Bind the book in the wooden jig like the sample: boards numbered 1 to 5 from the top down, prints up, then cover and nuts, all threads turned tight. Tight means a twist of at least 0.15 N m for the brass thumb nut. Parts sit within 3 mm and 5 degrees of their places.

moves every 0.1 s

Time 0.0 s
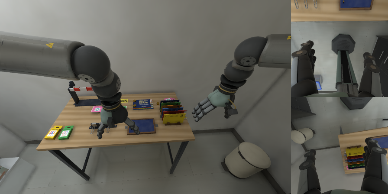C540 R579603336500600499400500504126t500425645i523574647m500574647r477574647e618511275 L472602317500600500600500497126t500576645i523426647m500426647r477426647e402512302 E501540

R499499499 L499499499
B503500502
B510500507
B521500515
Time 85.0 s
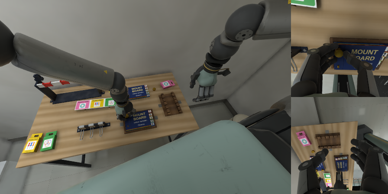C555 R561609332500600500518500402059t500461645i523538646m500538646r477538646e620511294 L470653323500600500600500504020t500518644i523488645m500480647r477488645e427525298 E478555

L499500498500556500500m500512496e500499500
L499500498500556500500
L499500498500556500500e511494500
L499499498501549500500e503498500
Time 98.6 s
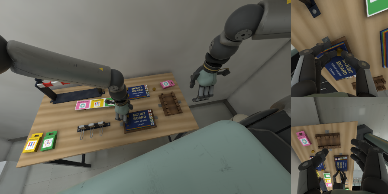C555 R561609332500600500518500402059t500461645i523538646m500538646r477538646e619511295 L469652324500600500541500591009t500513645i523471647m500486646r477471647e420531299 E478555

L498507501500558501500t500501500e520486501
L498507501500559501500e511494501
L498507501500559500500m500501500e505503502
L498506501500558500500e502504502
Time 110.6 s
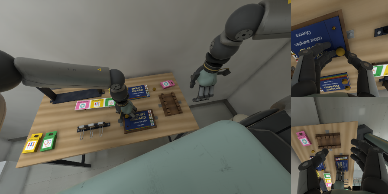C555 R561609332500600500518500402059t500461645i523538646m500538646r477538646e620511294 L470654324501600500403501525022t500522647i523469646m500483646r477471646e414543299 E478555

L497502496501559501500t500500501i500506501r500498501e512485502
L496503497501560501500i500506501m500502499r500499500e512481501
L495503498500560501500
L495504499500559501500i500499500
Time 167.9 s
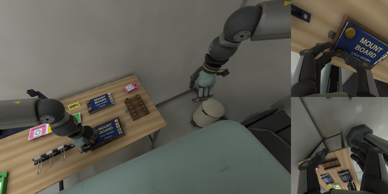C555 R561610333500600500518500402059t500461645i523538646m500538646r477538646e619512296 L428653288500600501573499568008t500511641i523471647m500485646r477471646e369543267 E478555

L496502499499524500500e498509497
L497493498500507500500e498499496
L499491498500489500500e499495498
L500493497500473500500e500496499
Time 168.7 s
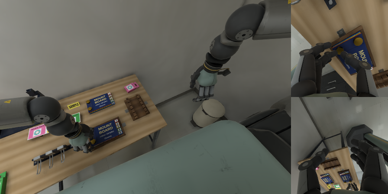C555 R562609332500600500518500402059t500461645i523538646m500538646r477538646e620512294 L428649287500600500506500600007t500512642i523471647m500487647r477471646e368544263 E478555

L500501499500468500500
L500500499
hold
hold
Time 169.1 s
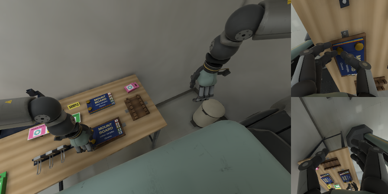C555 R562609332500600500518500402059t500461645i523538646m500538646r477538646e620512294 L428650287500600500488500599007t500512642i523471647m500487647r477471646e368544263 E478555

L500500498500477500500
L501500498500455500500
L501500499500455500500
L500500499501465500500e500501500
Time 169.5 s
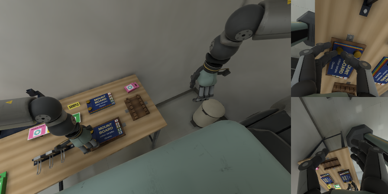C555 R562609332500600500518500402059t500461645i523538646m500538646r477538646e620512294 L428650286500600500443500582007t500512642i523471647m500487647r477471646e368546263 E478555

L500500499501480500500
hold
hold
L501502499499500500500
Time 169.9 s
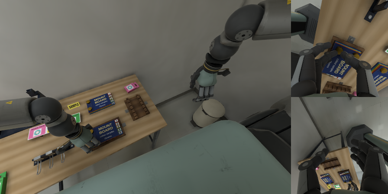C555 R562609332500600500518500402059t500461645i523538646m500538646r477538646e620512294 L428650286500600500429500571007t500512642i523471647m500487647r477471646e368546263 E478555

L502504498
L501508498
L500512499
L500511499
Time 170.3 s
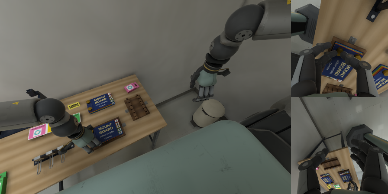C555 R562609332500600500518500402059t500461645i523538646m500538646r477538646e620512295 L429653287500600500429500571007t500511642i523471647m500487646r477471646e369548265 E478555

L500513499500502499500
L500513499499509499500
L500514499499516499500
L500514498499520499500
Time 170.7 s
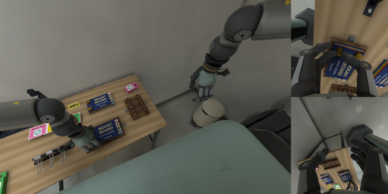C555 R561609333500600500518500402059t500461645i523538646m500538646r477538646e620512296 L428653287500600500441500581008t500511641i523471647m500486645r477471646e368548265 E478555

L499513497499521500500t500501501
L499513497499521500500
L498513498499519500500
L497512498500511500500e502503503
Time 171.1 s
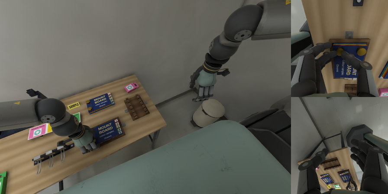C555 R561609333500600500518500402059t500461645i523538646m500538646r477538646e619512295 L429653287500600500466500594009t500513642i523471647m500486644r477471646e368548265 E478555

L497512498500504500500e501503502
hold
Lt500500501
L497510498
L498503498
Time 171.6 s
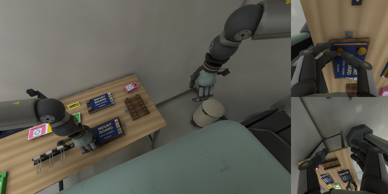C555 R561609333500600500518500402059t500461645i523538646m500538646r477538646e619511295 L429653287501600500467500594009t500513642i523471647m500486644r477471646e368547265 E478555

L499495498
L500491499
L500490499500498500500
L499493498500488500500
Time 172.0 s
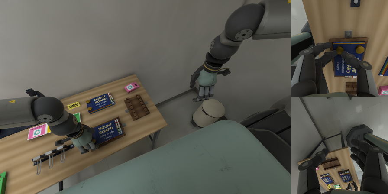C555 R562609332500600500518500402059t500461645i523538646m500538646r477538646e621511294 L429650286501600499466501594009t500513642i523471647m500487647r477471646e369545264 E478555

L498497497500477500500
L499500498500471500500
L500500499500472500500
L500500499500483500500
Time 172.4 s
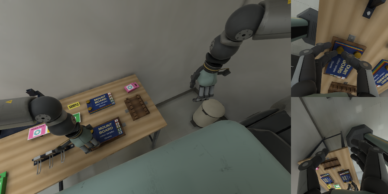C555 R562609332500600500518500402059t500461645i523538646m500538646r477538646e620512294 L429649286501600499433501574008t500513642i523471647m500487647r477471646e368546263 E478555

hold
hold
Lt500500502m500501500
hold
hold
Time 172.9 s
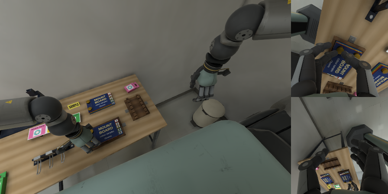C555 R562609332500600500518500402059t500461645i523538646m500538646r477538646e620512294 L429649286501600499429501571008t500514644i523471647m500488647r477471646e368546263 E478555

hold
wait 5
L500502499501500501500e503498504
L500505499
L500509499
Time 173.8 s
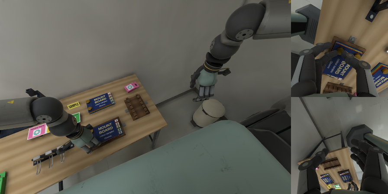C555 R562608332500600500518500402059t500461645i523538646m500538646r477538646e620511294 L429650286500600500429500571008t500513644i523471647m500488647r477471646e369546264 E478555

L499512499
L499512499
L498513500500501500500t500498501
L498514500500508500500t500497501
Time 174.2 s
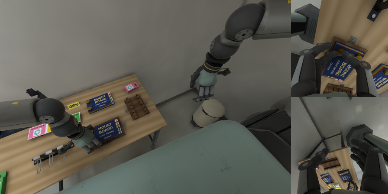C555 R561609333500600500518500402059t500461645i523538646m500538646r477538646e619512295 L429652287500600500430500572008t500514644i523471647m500489644r477471646e368547265 E478555

L498514500500515500500t500496501
L498514500500520500500t500496502
L498515499499521500500
L498515499499521500500
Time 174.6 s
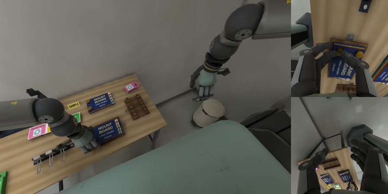C555 R561609333500600500518500402059t500461645i523538646m500538646r477538646e619511295 L428652288500600501451499587007t500511645i523471647m500486645r477471646e368547265 E478555

L499515498499518500500
L499515498499511500500e503507505
Le503506505
L499515497
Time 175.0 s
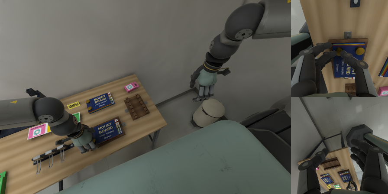C555 R561608333500600500518500402059t500461645i523538646m500538646r477538646e619511295 L428651288500600501467499594007t500510646i523471647m500486645r477471646e368546265 E478555

hold
L499514497
L499507498
L499499499
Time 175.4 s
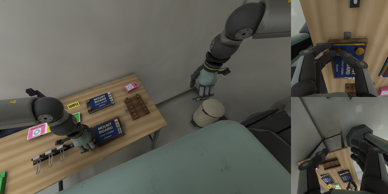C555 R561608333500600500518500402059t500461645i523538646m500538646r477538646e620511295 L428651287500600500467500594007t500509646i523471647m500485647r477471646e369545265 E478555

L500494499500501500500t500505499
L500492498500499500500t500508498m500502500
L501493497500488500500t500506498
L501497496501476500500t500502499
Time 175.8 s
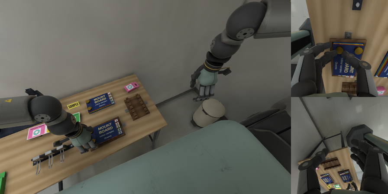C555 R562608332500600500518500402059t500461645i523538646m500538646r477538646e620511294 L429648287500600500456500590011t500515644i523471647m500487647r477471646e369544264 E478555

L500500497501471500500t500499500
L500501498500472500500t500498501e501500502
L500500499500483500500
L500499500500494500500
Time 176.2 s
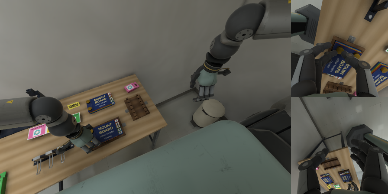C555 R562609332500600500518500402059t500461645i523538646m500538646r477538646e620511294 L429649286499600500429499571009t500514645i523471647m500487647r477471646e369545264 E478555

L500500499
hold
Lm500502499
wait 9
L500502499
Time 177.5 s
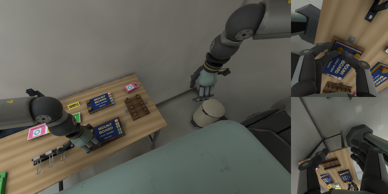C555 R562609332500600500518500402059t500461645i523538646m500538646r477538646e620511294 L429649286500600500429500571007t500513645i523471647m500488646r477471646e369545264 E478555

L500505499500500499500
L500509499
L500512499
L500512499
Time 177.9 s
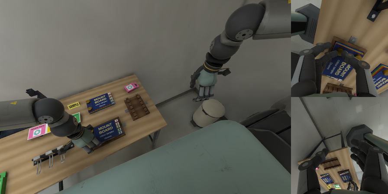C555 R562609332500600500518500402059t500461645i523538646m500538646r477538646e620512294 L429652286500600500429500571007t500514645i523471647m500489645r477471646e369547265 E478555

L499513499500501500500t500499500
L498514500500508500500
L498514500500516500500t500497500
L498514499499520500500
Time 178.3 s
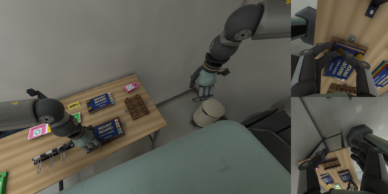C555 R561609333500600500518500402059t500461645i523538646m500538646r477538646e619512296 L428652287500600501439500579007t500513644i523471647m500488644r477471646e368547265 E478555

L498514499499521500500
L498514499500521500500t500498501
L498514498500518500500
L498513497499511500500t500502501
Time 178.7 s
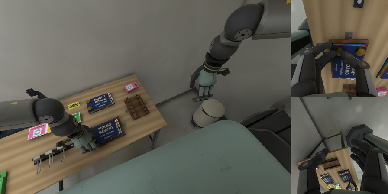C555 R561609333500600500518500402059t500461645i523538646m500538646r477538646e619511295 L428652287501600501463499593008t500511644i523471647m500486645r477471646e368547265 E478555

Lt500504502
Lt500505503
L499513498t500506504
L499512498
L499505498t500506504e502499503
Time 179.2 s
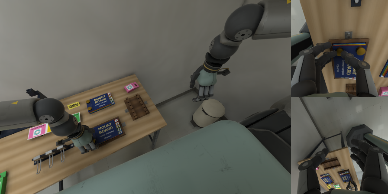C555 R561609333500600500518500402059t500461645i523538646m500538646r477538646e619511295 L428652287500600500467500594009t500512645i523471647m500486645r477471646e368547265 E478555

L499497499
L499493499t500500499
L500491499500499500500t500497497m500501500
L500493497500488500500t500497497
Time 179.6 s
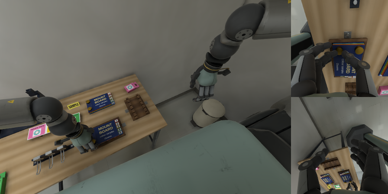C555 R562609332500600500518500402059t500461645i523538646m500538646r477538646e620511294 L429650287500600500466500594008t500514645i523471647m500488647r477471646e369544264 E478555

L501497496500476500500t500499499
L501500498500471500500
L500501499500473500500
L499500499500483500500t500500501
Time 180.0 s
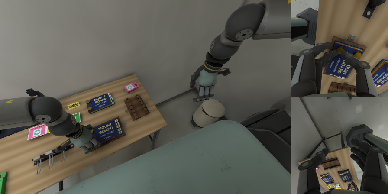C555 R562609332500600500518500402059t500461645i523538646m500538646r477538646e620512294 L429649286500600500433500574007t500513644i523471647m500488647r477471646e368546264 E478555

L500499499
hold
L500500499
hold
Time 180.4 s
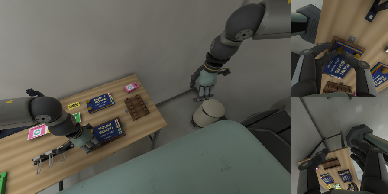C555 R562609332500600500518500402059t500461645i523538646m500538646r477538646e620512294 L429649286500600500429500571007t500513645i523471647m500488647r477471646e368546264 E478555

L500503499501500500500
L500506499
L500509499e504504505
L500512499
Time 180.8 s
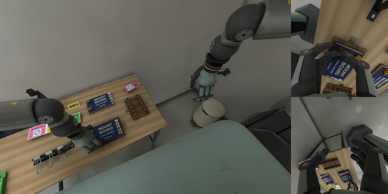C555 R562609332500600500518500402059t500461645i523538646m500538646r477538646e620512294 L429652286500600500429500571007t500513645i523471647m500488645r477471646e369547264 E478555

L499512500
L499514500500501500500
L499515500500508500500
L498515500500516500500
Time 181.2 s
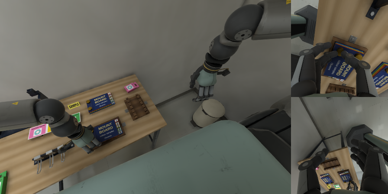C555 R561609333500600500518500402059t500461645i523538646m500538646r477538646e619512296 L429652287500600501433499574007t500513644i523471647m500488644r477471646e368547265 E478555

L498515500499520500500t500500501
L499514499499521500500
L499514499499521500500
L499514498499519500500
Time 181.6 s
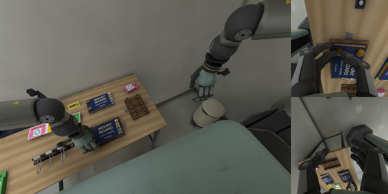C555 R561609333500600500518500402059t500461645i523538646m500538646r477538646e619512296 L428652288500600500461500592009t500512644i523471647m500486645r477471646e368547265 E478555

L498514498500511500500
L498514498500504500500
hold
hold
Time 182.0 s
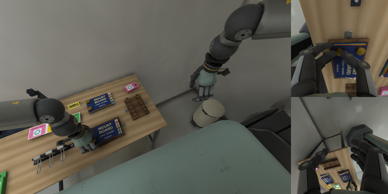C555 R561609333500600500518500402059t500461645i523538646m500538646r477538646e619511295 L428652288500600501467499594009t500512644i523471647m500485645r477471646e368547265 E478555

L499505498e503500504
L499497499
L499493499
L500491498500499500500
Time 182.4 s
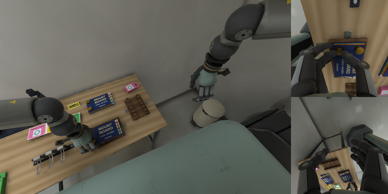C555 R562609332500600500518500402059t500461645i523538646m500538646r477538646e620511294 L429650287500600500467500594009t500513645i523471647m500487647r477471646e369545264 E478555

L500493497500488500500m500501500
L500498497500476500500
L500500498501471500500
L500500499501472500500
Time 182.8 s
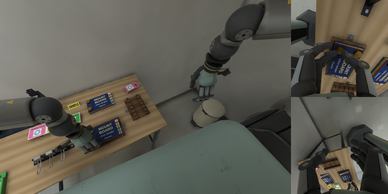C555 R562609332500600500518500402059t500461645i523538646m500538646r477538646e620512294 L429650286500600501437499577009t500513645i523471647m500487647r477471646e368545264 E478555

L500500499500483500500e500498501
hold
hold
hold
L499500499500500500500m500502500
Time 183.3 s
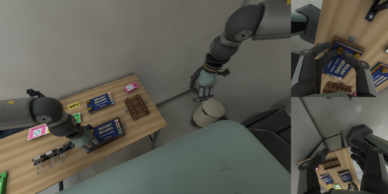C555 R562609332500600500518500402059t500461645i523538646m500538646r477538646e620512294 L429650286500600500429500571009t500513645i523471647m500487647r477471646e369545264 E478555

hold
hold
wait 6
L501501499
L501504499
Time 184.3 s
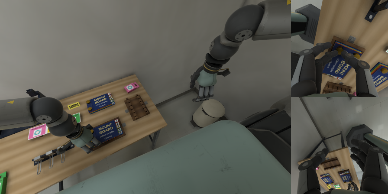C555 R562609332500600500518500402059t500461645i523538646m500538646r477538646e620512294 L429650286500600500429500571007t500513645i523471647m500489647r477471646e369545264 E478555

L501509499
L500512499
L499512499
L499514499500501500500t500499499
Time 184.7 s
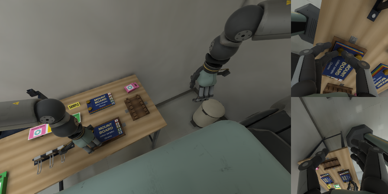C555 R561609332500600500518500402059t500461645i523538646m500538646r477538646e620512295 L429652287500600500429500571006t500514645i523471647m500490645r477471646e369547266 E478555

L498514500500508500500
L498515500499516500500t500498499
L498514500499520500500t500497499
L498514499500521500500t500496500
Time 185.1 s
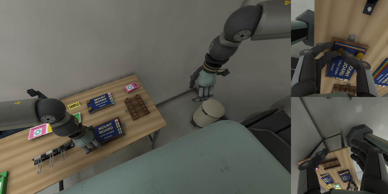C555 R561610333500600500518500402059t500461645i523538646m500538646r477538646e619512296 L429653287500600500445500583007t500514644i523471647m500489644r477471646e368547266 E478555

L497514499500521500500t500496501
L498513498499518500500t500500502
L498513498499511500500t500501503
Lt500502503
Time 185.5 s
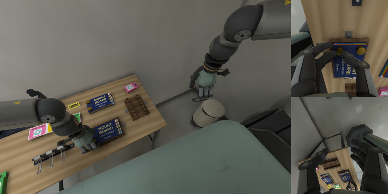C555 R561609333500600500518500402059t500461645i523538646m500538646r477538646e619512296 L429653287500600500466500594008t500512644i523471647m500486645r477471646e368547266 E478555

L497513497t500503503
L497513497500501500500t500504503
Lt500505503
L497512497t500504502m500502501
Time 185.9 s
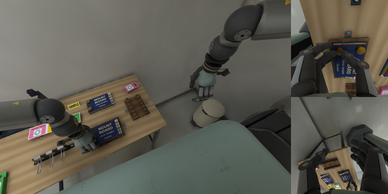C555 R561609333500600500518500402059t500461645i523538646m500538646r477538646e619512296 L429653287500600501467499594008t500512645i523471647m500486646r477471646e368547265 E478555

L498505498t500501500m500501500e503499504
L500497499t500500499m500499500
L500493499t500501500i500499500r500499500
L501489499i500498500m500499500r500498500
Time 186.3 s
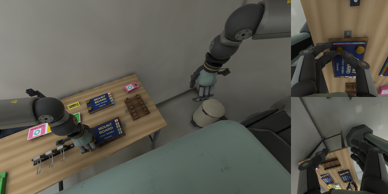C555 R562609332500600500518500402059t500461645i523538646m500538646r477538646e620511294 L429651287500600500467500594009t500512645i523471647m500486646r477471646e370544265 E478555

L501484498t500507500i500495500m500493500r500495500
L499477498t500514500i500492500m500490501r500492500
L495467498t500517500i500490500m500487501r500490500
L489462496t500517500i500489500m500487501r500489500
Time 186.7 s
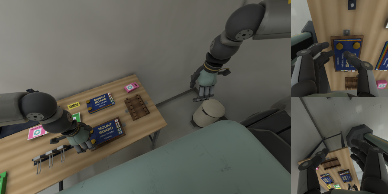C555 R562609332500600500518500402059t500461645i523538646m500538646r477538646e620512294 L429641287500600500467500595029t500523645i523463647m500477646r477463647e368538262 E478555

L476465494500499501500m500490500
L464472491499498501500i500497500r500496500e483486457
L459477489499498500500r500500501e483489450
L459481489500498500500i500502500r500502500e488489452
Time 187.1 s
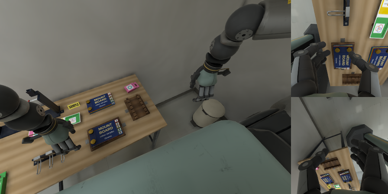C555 R562609332500600500518500402059t500461645i523538646m500538646r477538646e620512294 L415628284500600500465500594049t500534645i523457647m500467647r477456647e361531243 E478555

L468486491i500503500r500503500e493493465
L479490495500499500500i500503500r500503500
L490495498i500503500r500503500
Li500503500r500503500
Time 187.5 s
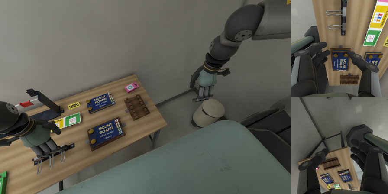C555 R562609332500600500518500402059t500461645i523538646m500538646r477538646e620512295 L406624282501600500464500593050t500534645i523459647m500467646r477459647e359530232 E478555

L500500499i500503500r500503500
L501500499500500501500i500503500r500503500
Li500503500r500503500
Li500503500r500503500
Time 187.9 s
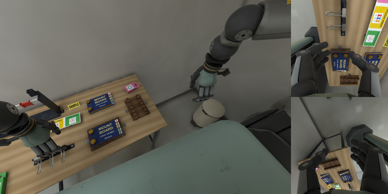C555 R562609332500600500518500402059t500461645i523538646m500538646r477538646e620512295 L406624282500600500464500593050t500534645i523463647m500467646r477463647e359530232 E478555

Li500504500r500503500
Lr500503500
Lr500503500
hold
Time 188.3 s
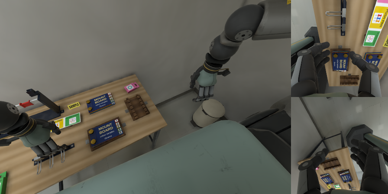C555 R562609332500600500518500402059t500461645i523538646m500538646r477538646e620512295 L406624282500600500464500593050t500534645i523466647m500467646r477466647e359530232 E478555

hold
hold
hold
hold
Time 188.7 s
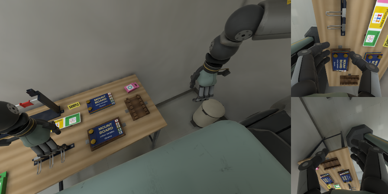C555 R562609332500600500518500402059t500461645i523538646m500538646r477538646e620512295 L406624282500600500464500593050t500534645i523466647m500467646r477467647e359530232 E478555

hold
